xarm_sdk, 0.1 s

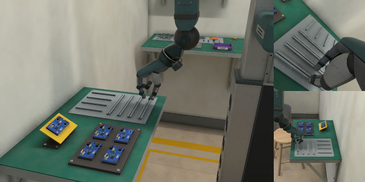R 28 -418 48, -3 -1 -100, -7 -100 1, 5, tips 15 32 125, 16 61 126, 6 44 75. Base. Camera 815 -250 427, -88 -23 -41, -25 97 0
arm.set_servo_cartesian([27.8, -418.0, 47.8, 179.5, 1.6, -4.1])
arm.set_gripper_position(43)
arm.move_thumb(15.1, 32.5, 124.6)
arm.move_index(16.0, 60.6, 125.7)
arm.move_middle(5.8, 44.1, 74.6)
base.move(0.0, 0.0, 0.0)

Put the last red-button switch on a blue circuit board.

arm.set_servo_cartesian([28.3, -418.1, 47.9, 179.5, 1.6, -4.0])
arm.move_thumb(15.1, 32.6, 124.6)
arm.move_index(15.2, 61.8, 126.3)
arm.move_middle(5.7, 43.9, 74.5)
base.move(-41.7, 0.0, 0.0)
